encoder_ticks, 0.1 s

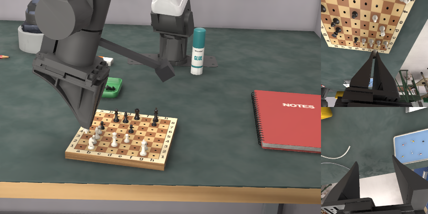R joints 1 27 72 83 89 2, 398 -293 120, -3 2 -100, 3 100 1, 75. L joints 21 32 80 64 76 -81, 453 149 46, -1 -25 -97, 97 -22 4, 7. Camera 1183 220 423, -90 5 -43, 3 100 5
2054,2350,2872,2989,3062,2072,75,2289,2407,2959,2774,2913,1121,7

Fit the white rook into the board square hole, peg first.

2054,2350,2872,2989,3062,2072,75,2300,2338,3056,2751,2911,1108,0
